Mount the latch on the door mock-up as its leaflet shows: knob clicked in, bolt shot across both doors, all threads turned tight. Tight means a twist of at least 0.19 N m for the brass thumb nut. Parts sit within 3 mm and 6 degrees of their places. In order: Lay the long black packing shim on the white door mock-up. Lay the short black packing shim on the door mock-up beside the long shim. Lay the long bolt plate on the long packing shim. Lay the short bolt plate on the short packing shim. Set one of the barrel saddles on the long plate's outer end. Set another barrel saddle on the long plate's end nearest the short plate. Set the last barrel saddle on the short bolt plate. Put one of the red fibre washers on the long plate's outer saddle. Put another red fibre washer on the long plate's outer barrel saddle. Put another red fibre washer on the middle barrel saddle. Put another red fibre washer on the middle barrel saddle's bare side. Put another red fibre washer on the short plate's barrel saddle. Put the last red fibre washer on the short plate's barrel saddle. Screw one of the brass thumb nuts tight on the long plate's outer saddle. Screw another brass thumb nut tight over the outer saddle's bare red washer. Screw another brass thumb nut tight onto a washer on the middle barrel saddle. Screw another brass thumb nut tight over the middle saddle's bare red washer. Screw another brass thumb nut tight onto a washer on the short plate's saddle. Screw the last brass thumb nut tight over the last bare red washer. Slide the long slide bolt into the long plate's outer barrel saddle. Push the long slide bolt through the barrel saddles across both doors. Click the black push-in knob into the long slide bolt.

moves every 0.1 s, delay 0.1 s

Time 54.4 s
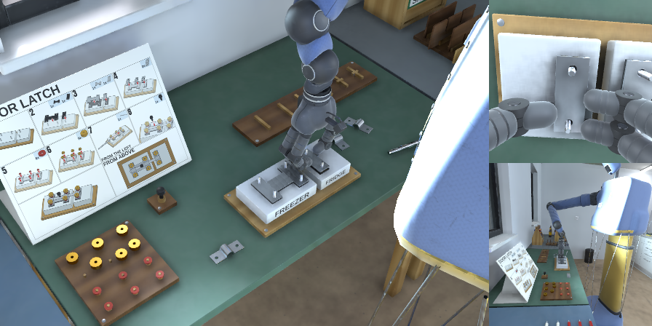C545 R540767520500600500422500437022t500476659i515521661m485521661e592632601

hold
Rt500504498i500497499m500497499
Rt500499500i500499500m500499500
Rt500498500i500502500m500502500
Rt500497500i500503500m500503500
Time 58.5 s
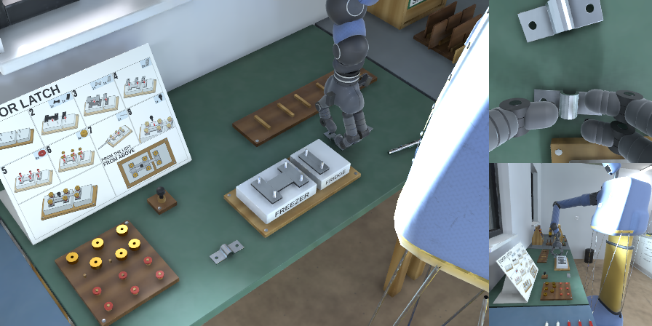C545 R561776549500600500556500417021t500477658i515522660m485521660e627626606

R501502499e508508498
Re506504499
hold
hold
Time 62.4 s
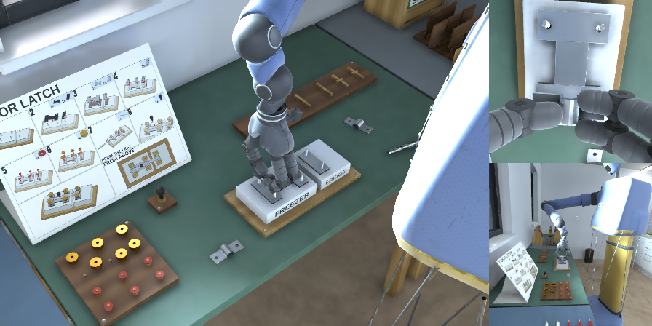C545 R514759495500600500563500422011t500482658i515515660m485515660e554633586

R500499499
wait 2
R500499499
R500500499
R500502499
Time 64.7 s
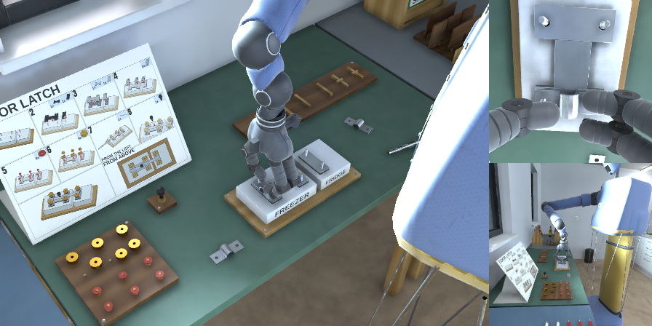C545 R514762495500600500562500422018t500479659i515519660m485520660e554635586

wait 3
R500492498t500498500i500502500m500502500
R498485496501498500500e494487500
R492482486501493500500
R486484475500487499500
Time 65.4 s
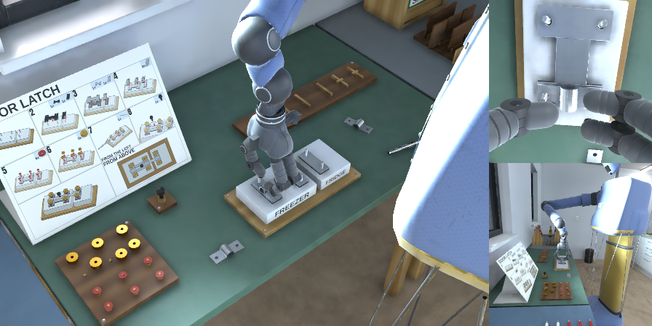C545 R513758493499600500566501425021t500477659i515521660m485521660e550631585

R481488467500478499500
R479493465501470500500
R478497463500464500500
R478500464500461500500e464496471
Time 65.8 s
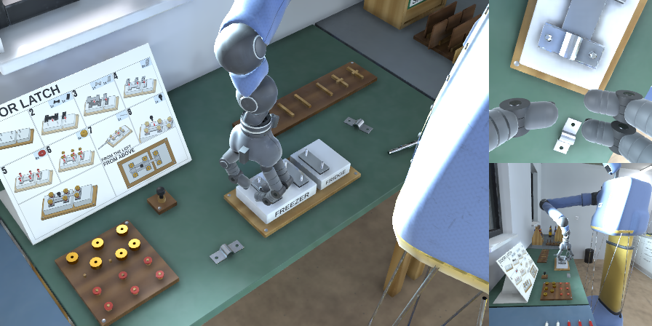C545 R504755479500600500590500457022t500477659i515521660m485522660e535630574

R479504465500460500500e466498470
R480510466500460501500e469501469
R483518469500460501500
R485524475500461501500
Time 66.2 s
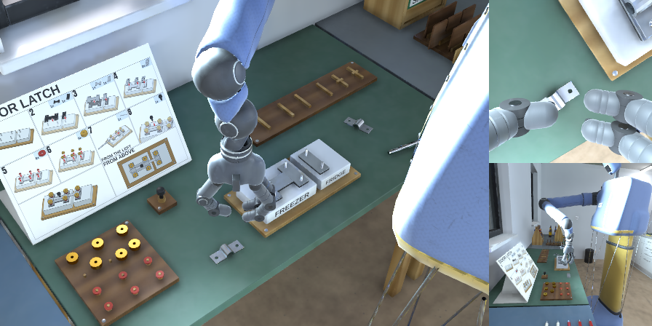C545 R495759466500600501599500514022t500477659i515521660m485522660e520630560

R491527483500464500500
R495525491500469500500
R498519496499479501500
R500512498499487501500
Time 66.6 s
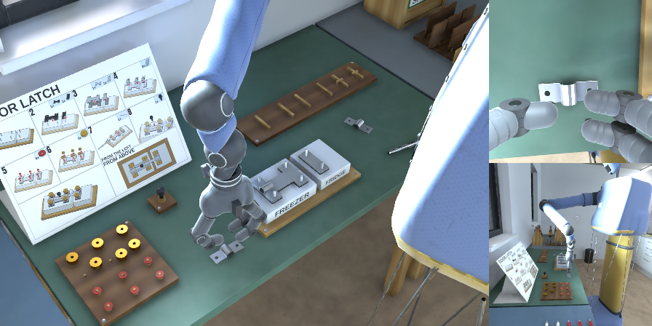C545 R492770461500600500583499555022t500477659i515521660m485522660e516635553

R501506499500494501500
hold
R500499498500500500500
hold
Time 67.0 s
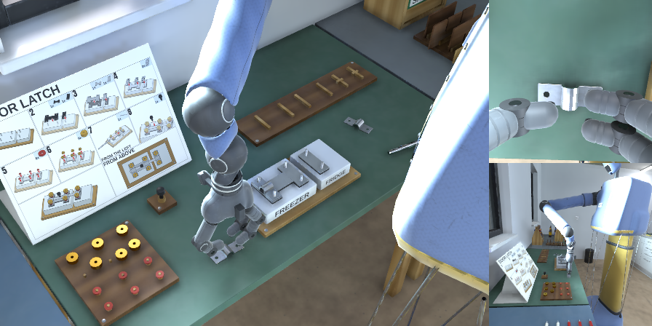C545 R493772461500600500580500560022t500477659i515521660m485522660e516635553

hold
R500502500
R500505500
R500508500
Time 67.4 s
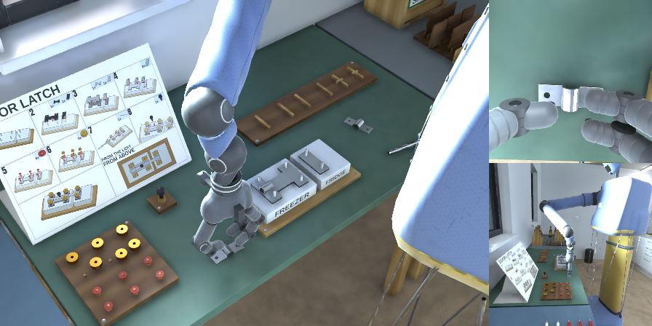C545 R492773461500600500580500560022t500477659i515521660m485522660e516636553

R500509500
R499509499
R500507499
R500505499
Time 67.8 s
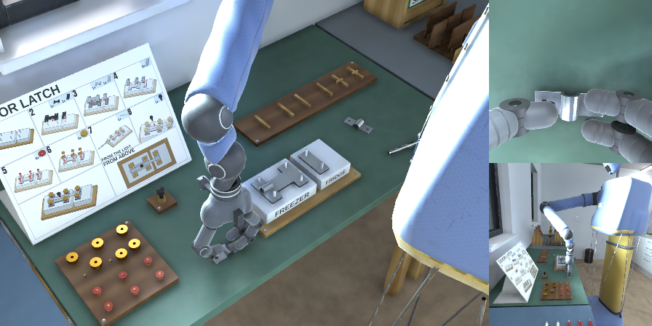C545 R492777462500600500580500560022t500477659i515521660m485522660e517639553

R501503499
hold
hold
Rt500505500i500496500m500495500
Rt500506500i500495500
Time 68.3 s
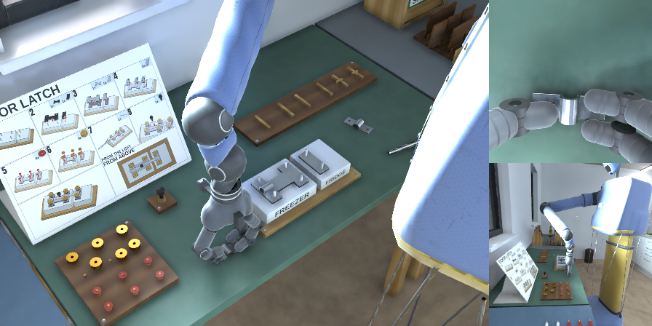C545 R492778462500600500580500560022t500477659i515521660m485522660e517640553

Ri500495500m500495500
Rt500504500i500495500m500494500
Rt500503500i500495500m500495500
Rt500499499i500499499m500499499
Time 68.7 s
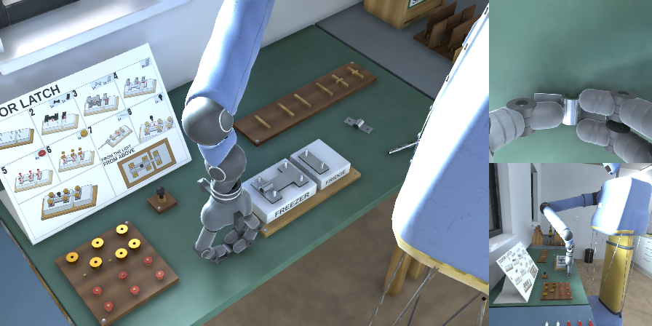C545 R492778462500600500580500560011t500482659i515516661m485516661e517640553

Rt500502497i500497497m500497497
Rt500505495i500496496m500495496
Rt500507496i500495497
Ri500495498m500494498
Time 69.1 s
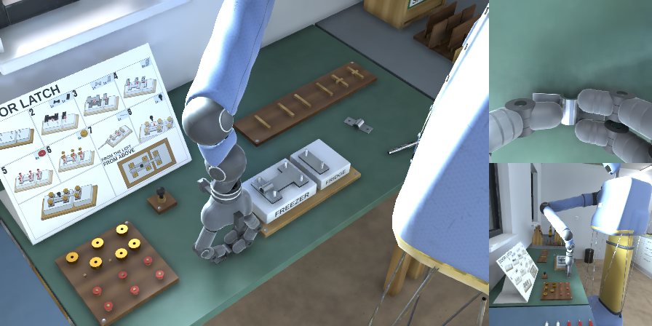C545 R492778462500600500580500560011t500482658i515516659m485516660e517640553

hold
hold
R500491499
R500482499e498486503
R501470500500501500500
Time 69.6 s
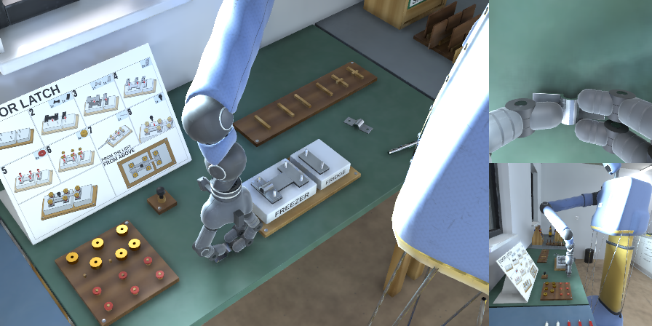C545 R492775462500600500580500560011t500482658i515516660m485515660e517637553

R504462503500503500500
R511459512500510500500
R520462523501518500500
R528471532500526499500e530483535
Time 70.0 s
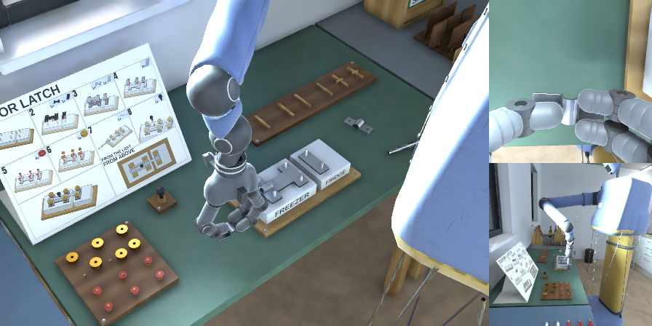C545 R497759467499600500588501548011t500482658i515516660m485515661e521627561

R532481538500532499500e538488540
R534490541500536499500
R534495541500537499500
R534499541500537499500
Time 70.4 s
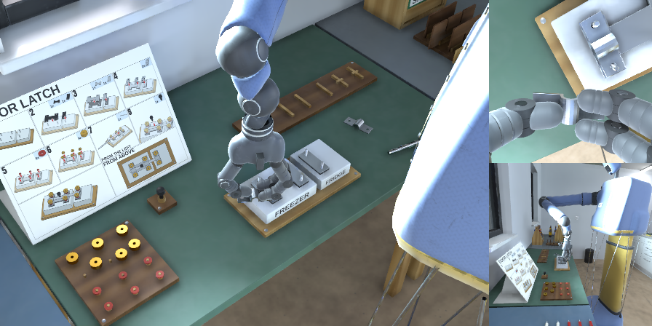C545 R511753484500600500600500500011t500482658i515516660m485515661e539624578

R534501540501537499500e553502536
R532502538501538499500e551500531
R529503534501537500500e551502528
R524506529500533500500e547504522
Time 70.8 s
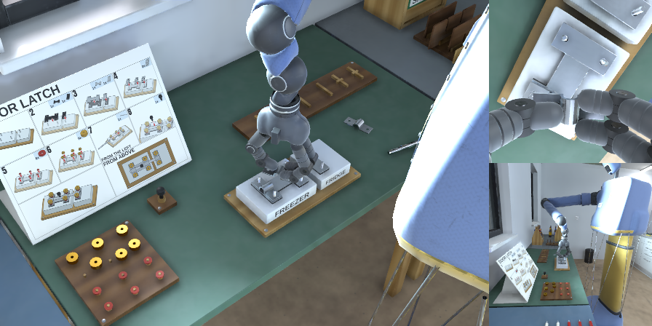C545 R524755500500600500585500448011t500482658i515516660m485515661e560625591

R519508522500529500500
R512509513501521499500
R506509505501513499500
R501505501501506500500
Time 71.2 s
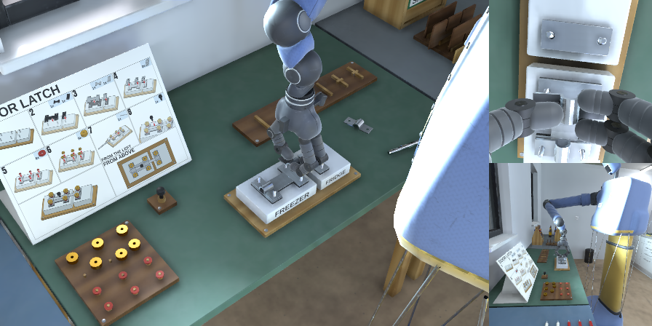C545 R530759507500600500564500423011t500482658i515516660m485515661e570628596

hold
R501498499500500500500
hold
hold
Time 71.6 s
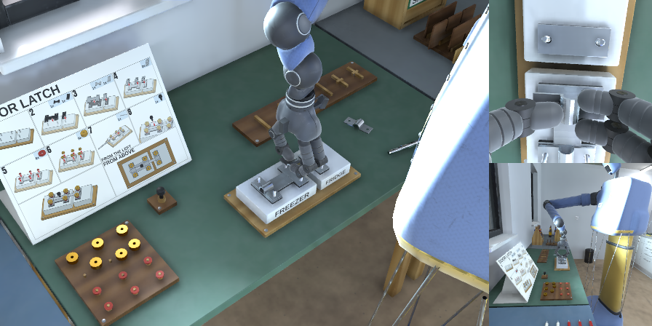C545 R530759508500600500562500422011t500482658i515516660m485515661e571628596

R500500498t500508496i500494497m500493496
hold
R500501499
R500502499
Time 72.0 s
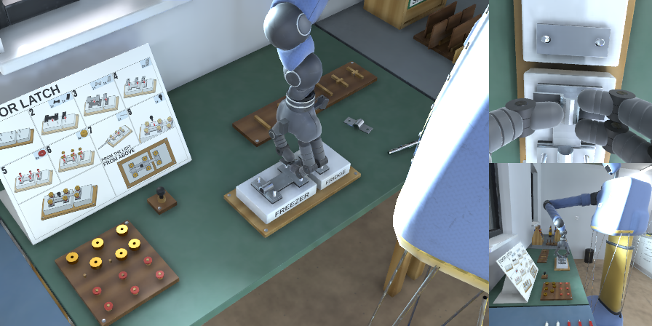C545 R530760508500600500563500422011t500482659i515515660m485515660e571629596

R501503499
R501502498
R500502498
R500502498
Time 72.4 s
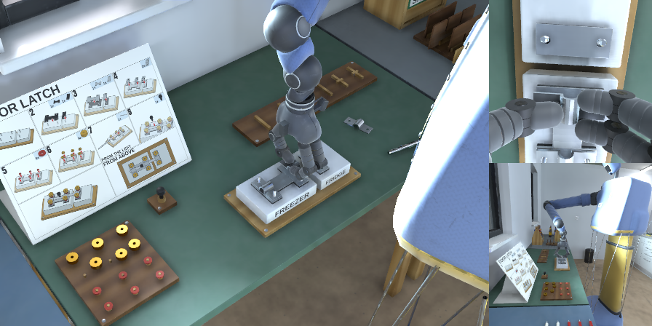C545 R530761508500600500563500422011t500482659i515515660m485515660e571630595

R501501499
hold
hold
hold
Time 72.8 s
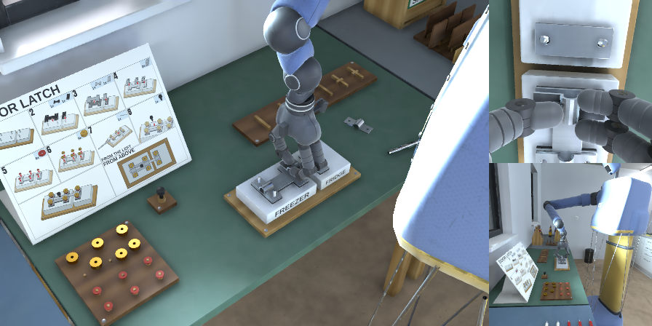C545 R530762508500600500563500422011t500482659i515515660m485515660e571630595

Rt500504498i500497499m500497498
Rt500500499i500499500m500499500
Rt500498500i500502500m500502500
Rt500497500i500503500m500503500
Ri500504500m500505500
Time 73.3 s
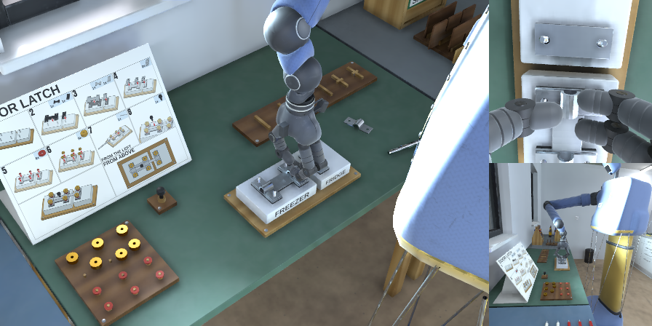C545 R530762508500600500563500422013t500481659i515516660m485516660e571630595

Rm500503500
hold
hold
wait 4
R501491500t500498500i500502500m500502500
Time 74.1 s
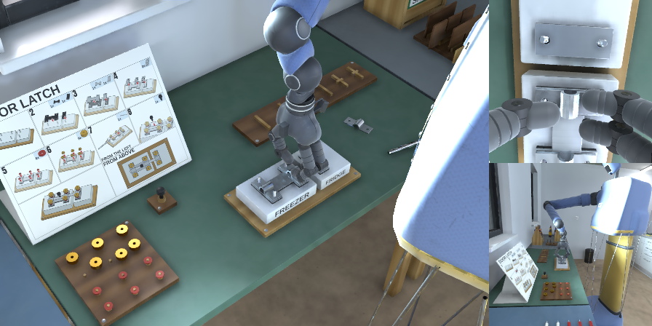C545 R530762508500600500563500422018t500479659i515519660m485519660e571630595

R504484504
R514482515500499500500i500502500e528483514
R525486528500498500500e547482519
R533490538500497500500e565484522
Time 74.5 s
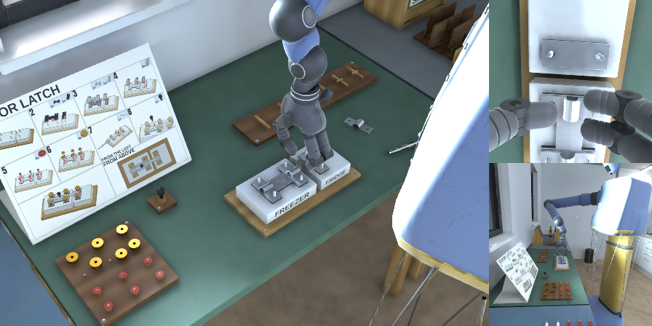C545 R535756514500600500564500423021t500477659i515521660m485521660e581624600

R537494542500496500500e574487520
R537496543500495500500e577488516
R536497543501495500500e576488512
R536499543501495500500e575489506
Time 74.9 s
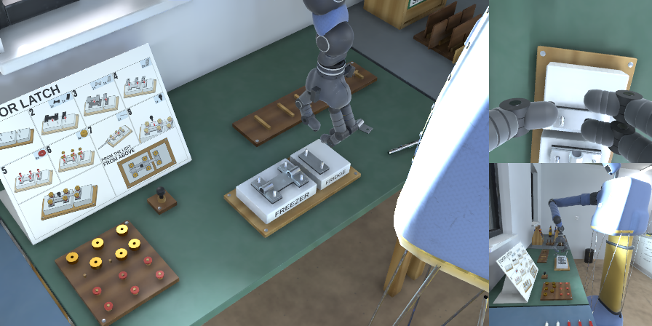C545 R551754533500600500569500427021t500477659i515521660m485521660e612619607

R537501543500495500500e577489502
R537504544500495500500
R536509543501495500500
R534515539501495500500
